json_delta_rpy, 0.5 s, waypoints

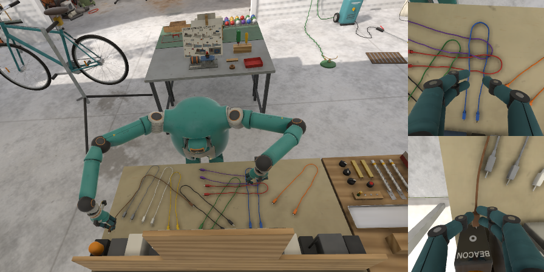R 571 -465 918, 8 7 -99, -6 100 6, 5, tips 0 -12 145, 12 9 146, -12 11 147. L 370 311 995, -22 -5 -97, -2 100 -5, 22, tips 0 20 145, 12 -19 146, -12 -19 146. Base. Camera 978 149 2038, -67 -8 -74, -2 100 -10

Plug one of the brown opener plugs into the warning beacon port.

{"right": {"position": {"x": 4.0, "y": 1.0, "z": -3.0}, "rotation": {"roll": -0.1, "pitch": -0.3, "yaw": 0.0}, "grip": 0.00, "thumb": {"thumb_x": 0.0, "thumb_y": 19.1, "thumb_z": -9.6}, "index": {"index_x": 0.0, "index_y": -14.8, "index_z": -6.9}, "middle": {"middle_x": 0.0, "middle_y": -17.0, "middle_z": -7.9}}, "left": {"position": {"x": 0.0, "y": 0.1, "z": -0.2}, "thumb": {"thumb_x": 0.0, "thumb_y": 0.1, "thumb_z": -0.1}, "index": {"index_x": 0.0, "index_y": -0.3, "index_z": 0.1}, "middle": {"middle_x": 0.0, "middle_y": -0.3, "middle_z": 0.1}}}
